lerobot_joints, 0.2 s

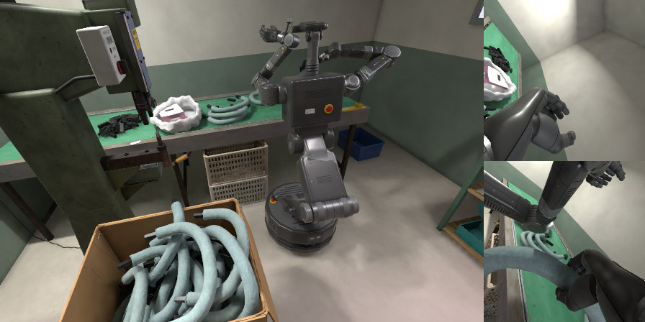R joints 141 66 -100 139 98 -43 29, 357 -95 1068, 22 28 -94, 56 75 35, 12, tips 15 33 123, 20 60 125, 4 60 124, -12 64 121, -28 65 110. L joints 92 -2 -38 114 -45 -115 115, 483 118 1348, 97 -7 25, -7 -100 0, 31, tips 15 -24 124, 21 -70 126, 4 -70 126, -12 -70 122, -27 -72 109. Torso joints 197. Base. Camera -1124 541 1494, 82 -10 -57, -17 -98 -7
{"right_j1.pos": 141.0, "right_j2.pos": 66.2, "right_j3.pos": -100.2, "right_j4.pos": 138.6, "right_j5.pos": 98.4, "right_j6.pos": -43.3, "right_j7.pos": 28.9, "right_grip.pos": 12, "right_thumb_x.pos": 15.0, "right_thumb_y.pos": 33.1, "right_thumb_z.pos": 123.1, "right_index_x.pos": 20.4, "right_index_y.pos": 60.3, "right_index_z.pos": 124.5, "right_middle_x.pos": 4.2, "right_middle_y.pos": 60.0, "right_middle_z.pos": 124.4, "right_ring_x.pos": -12.2, "right_ring_y.pos": 64.4, "right_ring_z.pos": 121.2, "right_little_x.pos": -27.7, "right_little_y.pos": 65.4, "right_little_z.pos": 109.5, "left_j1.pos": 91.8, "left_j2.pos": -2.3, "left_j3.pos": -37.7, "left_j4.pos": 114.2, "left_j5.pos": -44.7, "left_j6.pos": -115.2, "left_j7.pos": 115.3, "left_grip.pos": 33, "left_thumb_x.pos": 15.1, "left_thumb_y.pos": -23.8, "left_thumb_z.pos": 124.2, "left_index_x.pos": 21.1, "left_index_y.pos": -70.1, "left_index_z.pos": 125.8, "left_middle_x.pos": 4.2, "left_middle_y.pos": -70.0, "left_middle_z.pos": 125.5, "left_ring_x.pos": -12.1, "left_ring_y.pos": -70.5, "left_ring_z.pos": 122.0, "left_little_x.pos": -27.3, "left_little_y.pos": -72.5, "left_little_z.pos": 109.4, "t1.pos": 197.2, "forward.pos": 0.0, "left.pos": 0.0, "turn_left.pos": 0.0}

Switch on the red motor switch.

{"right_j1.pos": 138.1, "right_j2.pos": 69.3, "right_j3.pos": -95.5, "right_j4.pos": 134.8, "right_j5.pos": 117.2, "right_j6.pos": -45.4, "right_j7.pos": 6.5, "right_grip.pos": 0, "right_thumb_x.pos": 15.2, "right_thumb_y.pos": 40.7, "right_thumb_z.pos": 121.1, "right_index_x.pos": 20.3, "right_index_y.pos": 54.9, "right_index_z.pos": 122.9, "right_middle_x.pos": 4.2, "right_middle_y.pos": 60.6, "right_middle_z.pos": 124.4, "right_ring_x.pos": -12.2, "right_ring_y.pos": 64.7, "right_ring_z.pos": 121.3, "right_little_x.pos": -27.5, "right_little_y.pos": 64.6, "right_little_z.pos": 109.3, "left_j1.pos": 91.7, "left_j2.pos": -2.3, "left_j3.pos": -37.7, "left_j4.pos": 114.2, "left_j5.pos": -44.7, "left_j6.pos": -115.2, "left_j7.pos": 115.3, "left_grip.pos": 33, "left_thumb_x.pos": 14.9, "left_thumb_y.pos": -23.5, "left_thumb_z.pos": 124.5, "left_index_x.pos": 21.1, "left_index_y.pos": -70.3, "left_index_z.pos": 125.8, "left_middle_x.pos": 4.2, "left_middle_y.pos": -70.0, "left_middle_z.pos": 125.6, "left_ring_x.pos": -12.1, "left_ring_y.pos": -70.4, "left_ring_z.pos": 122.1, "left_little_x.pos": -27.2, "left_little_y.pos": -72.9, "left_little_z.pos": 109.5, "t1.pos": 197.3, "forward.pos": 0.0, "left.pos": 0.0, "turn_left.pos": 0.0}
